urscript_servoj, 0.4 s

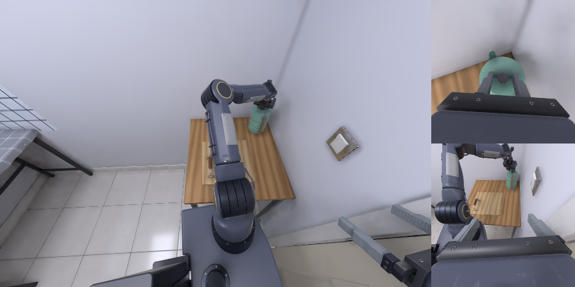R joints -38 1 -1 110 34 52 109, 297 75 463, 0 81 -59, 100 2 2, 110. L joints -90 -44 -117 76 100 -46 44, 396 742 194, 30 47 -83, 84 -54 0, 43. Torso joints 569. Base. Head 80 53. Camera -16 75 775, 10 60 -80, 99 -17 0
servoj([-0.6702, 0.0223, -0.0096, 1.9153, 0.5895, 0.9072, 1.8997]) # right
rq_move(0) # right
servoj([-1.5728, -0.7610, -2.0506, 1.3180, 1.7411, -0.8019, 0.7679]) # left
rq_move(156) # left
set_torso([0.569])
set_base([0.000, 0.000, 0.0000])
set_head([1.4028, 0.9215])

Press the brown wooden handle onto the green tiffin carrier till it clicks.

servoj([-0.6700, 0.0213, -0.0099, 1.9160, 0.5897, 0.9076, 1.8993]) # right
servoj([-1.4900, -0.6737, -1.9760, 1.3860, 1.8062, -0.8286, 0.7713]) # left
set_base([0.000, 0.000, -0.0001])
